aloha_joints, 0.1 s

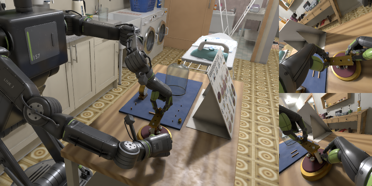R joints 57 7 -33 25 108 -60 -35, 636 -13 45, -25 80 -54, 88 42 22, 0, tips 16 40 124, 16 57 126, 6 44 75, -10 40 66, -21 39 59. L joints 86 14 -91 77 50 -88 93, 601 62 115, 0 0 -100, -88 -47 0, 5, tips 15 -36 124, 24 -53 125, 6 -60 125, -10 -43 56, -22 -42 51. Torso joints 441. Base. Camera 814 -676 596, -34 81 -47, 91 41 6
[1.503, 0.247, -1.594, 1.346, 0.870, -1.545, 1.621, 0.05, 0.015, -0.036, 0.124, 0.024, -0.053, 0.125, 0.006, -0.060, 0.125, -0.010, -0.043, 0.056, -0.022, -0.042, 0.051, 1.000, 0.114, -0.578, 0.433, 1.885, -1.053, -0.619, 0.00, 0.016, 0.040, 0.124, 0.016, 0.057, 0.126, 0.006, 0.044, 0.075, -0.010, 0.040, 0.066, -0.021, 0.039, 0.059, 0.441, 0.000, 0.000, 0.000]

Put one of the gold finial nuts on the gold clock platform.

[1.499, 0.302, -1.590, 1.405, 0.867, -1.449, 1.490, 0.00, 0.014, -0.046, 0.121, 0.023, -0.050, 0.124, 0.006, -0.052, 0.122, -0.010, -0.043, 0.056, -0.021, -0.041, 0.051, 1.000, 0.104, -0.578, 0.395, 1.879, -1.055, -0.641, 0.08, -0.004, 0.027, 0.124, 0.016, 0.057, 0.126, 0.006, 0.044, 0.075, -0.010, 0.041, 0.066, -0.021, 0.039, 0.059, 0.440, 0.000, 0.000, 0.000]
